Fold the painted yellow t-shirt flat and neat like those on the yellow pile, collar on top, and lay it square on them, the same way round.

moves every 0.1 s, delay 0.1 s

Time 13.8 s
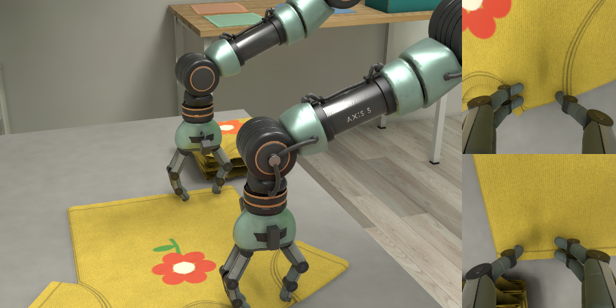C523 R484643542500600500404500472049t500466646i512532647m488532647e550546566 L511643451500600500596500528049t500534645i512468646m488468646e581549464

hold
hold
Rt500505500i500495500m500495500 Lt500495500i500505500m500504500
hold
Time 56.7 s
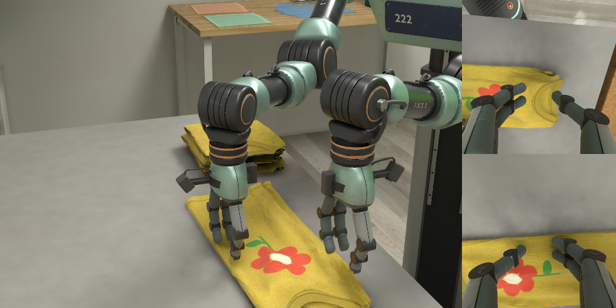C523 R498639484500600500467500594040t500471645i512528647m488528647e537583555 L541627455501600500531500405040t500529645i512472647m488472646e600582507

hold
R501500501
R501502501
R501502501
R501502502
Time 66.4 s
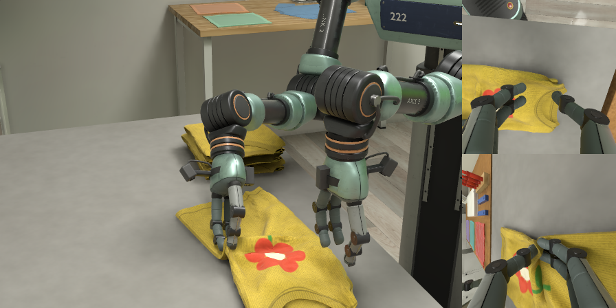C523 R498640485502572431467566568000t500491645i512505646m488507646e545611589 L539627461501600500531500405040t500529645i512472647m488472646e599582512

R504499490499501500500 B492490500
R504499489 B491489500
R504499488 B491488501
R504498487 B491488501
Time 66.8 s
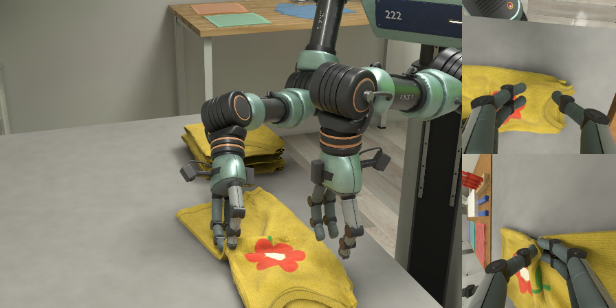C523 R498640485501572430468566567000t500491645i512505646m488506646e544609590 L538627466501600500531500405040t500529645i512472647m488472646e597582518

R504499487 B491488501
R505499486 B491487501
R505498485 B490486501
R505499486 B490487500
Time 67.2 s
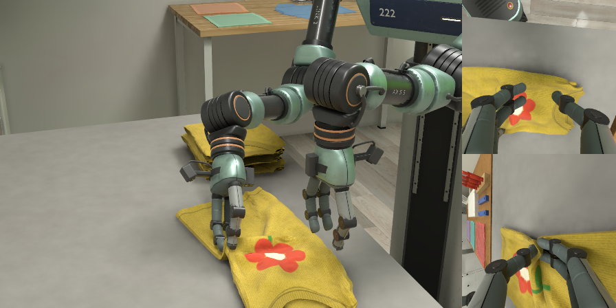C523 R498640485501572430468566567000t500491645i512505646m488507646e542606592 L537627472501600500531500405040t500529645i512472647m488472646e596582524

R505498487 B490487500
R505499486 B490487501
R504499486 B490487501
R504499487 B490487501
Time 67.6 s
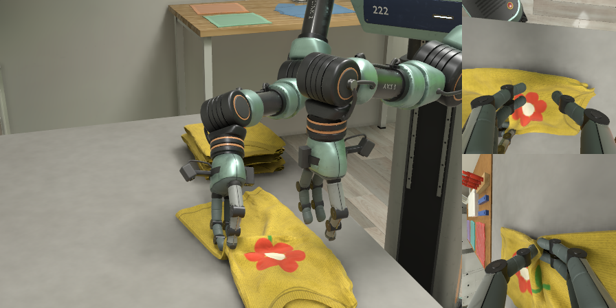C523 R498640485502571430467566567000t500491645i512505646m488506646e540603594 L535627479501600500532500405040t500529645i512472647m488472646e594582531

R505498487500501500500 B490487501
R504498488 B491488501
R504498488 B492489500
R504499487 B492489500
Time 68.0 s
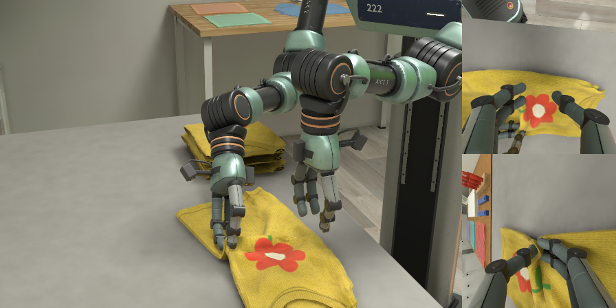C523 R498640486501572430468566568000t500491645i512505646m488506646e538599596 L534627486501600500532500405040t500529645i512472647m488472646e592582538

R504499489 B492489501
R504498490 B492490501
R504499492 B493491501
R503498492 B494492500
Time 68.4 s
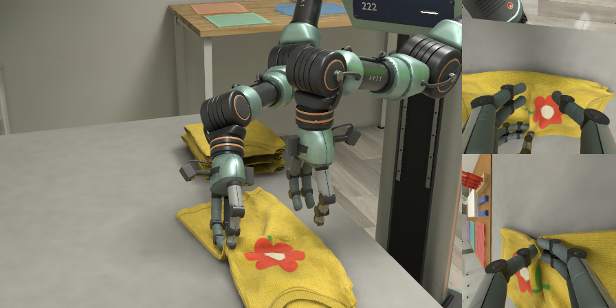C523 R498640486502572430468566568000t500491645i512505646m488506646e535595597 L532627491501600500532500405040t500529645i512472647m488472646e591582544

R503499493 B495492500
R502499493 B495493500
R502499495 B496495501
R502498497 B496496501
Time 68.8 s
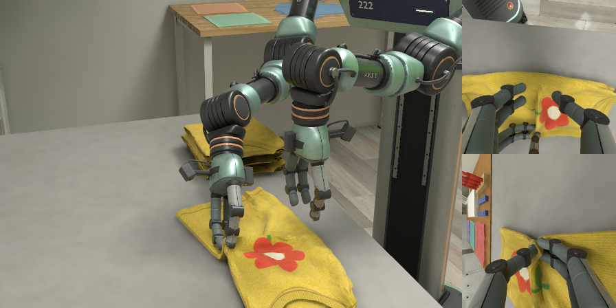C523 R498640486502572430468566568000t500491645i512505646m488506646e533591598 L531627495501600500532500405040t500529645i512472647m488472646e590582548

R503498498 B497497500
R502498498 B498498500
hold
hold
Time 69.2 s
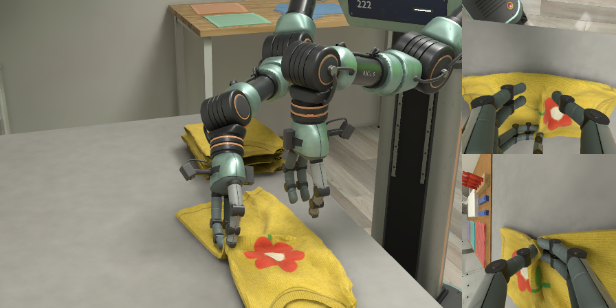C523 R498640486502572430468566567000t500491645i512505646m488506646e532589599 L531627497501600500532500405040t500529645i512472647m488472646e590582549

R501499501
hold
hold
hold
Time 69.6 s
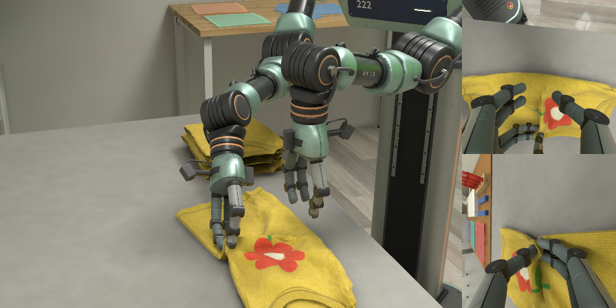C523 R498640486502572430468566567000t500491645i512505646m488506646e532589599 L531627497501600500532500405040t500529645i512472647m488472646e589582549

L501507500
L501514500
L502517499
L502517499
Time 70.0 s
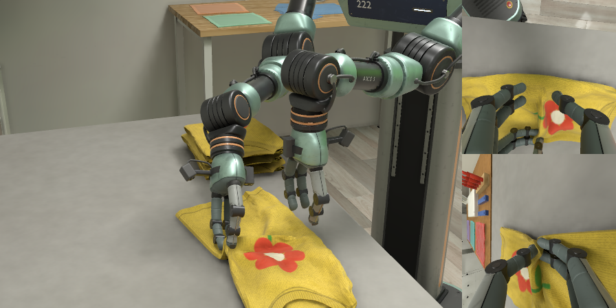C523 R498640486502572430468566567000t500491645i512505646m488506646e532589599 L531632497501600500532500405040t500529645i512472647m488472646e590582549

L501517500500499501500
L501516500
L501509500
L501502501
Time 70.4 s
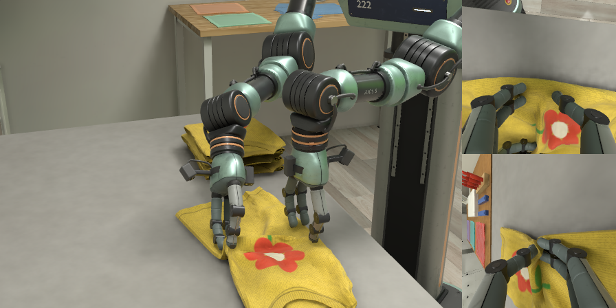C523 R498640486502572430468566567000t500491645i512505646m488506646e532589599 L531639496500600500533500406040t500529645i512472647m488472646e591583549

hold
hold
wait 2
L501500501
L501501501
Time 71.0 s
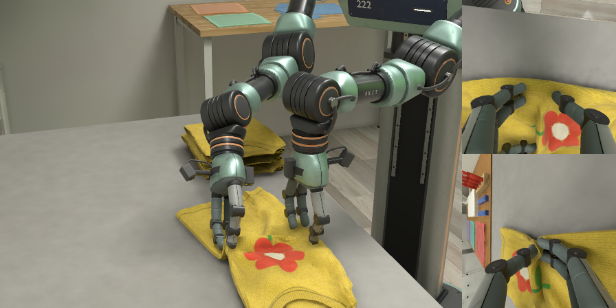C523 R498640486502572430468566567000t500491645i512505646m488506646e532589599 L531640496500600500533500406040t500529645i512472647m488472646e591583549

L501502501
L501503501
L501502501
L501502501
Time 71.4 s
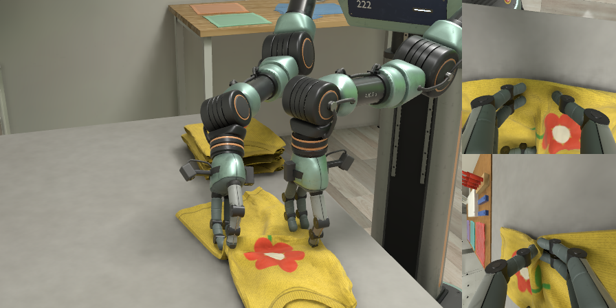C523 R498640486502572430468566567000t500491645i512505646m488506646e532589599 L531641496500600500533500406040t500529645i512472647m488472646e591583549

L501502501
L501502501
L501503501
L501503501
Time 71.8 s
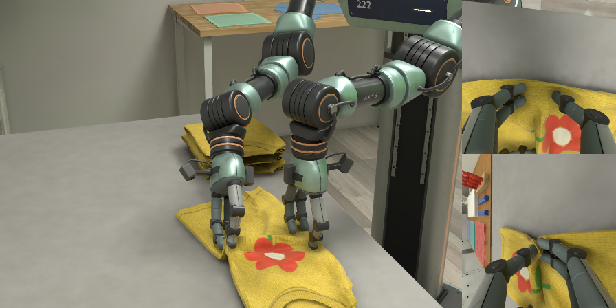C523 R498640486502572430468566567000t500491645i512505646m488506646e532589599 L531642496500600500533500406040t500529645i512472646m488472646e591583549

L502503501
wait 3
Lm500500501
hold
hold
Lt500496500i500504500m500505500
hold
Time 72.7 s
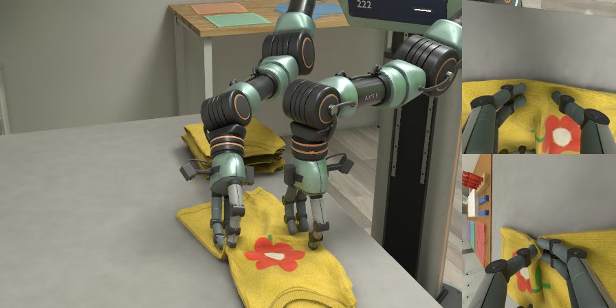C523 R498640486502572430468566567000t500491645i512505646m488506646e532589599 L531642496499600500533500406039t500529645i512472646m488472646e591583548

Lt500496500i500504500m500505500
Lt500496500i500504500m500505500
Lt500496500i500504500
Lt500496500i500504500m500504500
